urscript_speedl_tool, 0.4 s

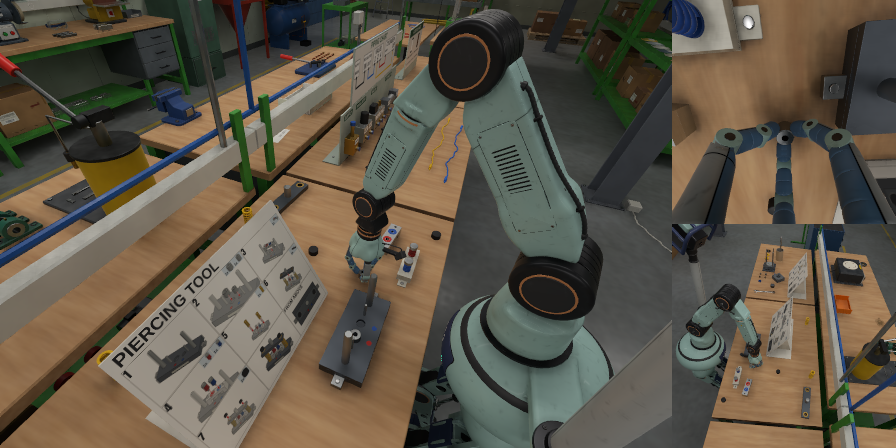R 100 682 576, -1 100 1, -84 0 -54, 15, tips 0 -14 146, 14 9 147, -14 8 146. Base. Camera 704, 2 66 75, 100 -4 0

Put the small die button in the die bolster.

speedl(in_tool([0.000, 0.001, -0.128, 0.00, 0.00, 0.00]), a=5)
rq_move(255)
set_thumb([0.000, 0.000, 0.000])
set_index([0.000, 0.000, 0.000])
set_middle([0.000, 0.000, 0.000])
set_base([0.000, 0.000, 0.000])
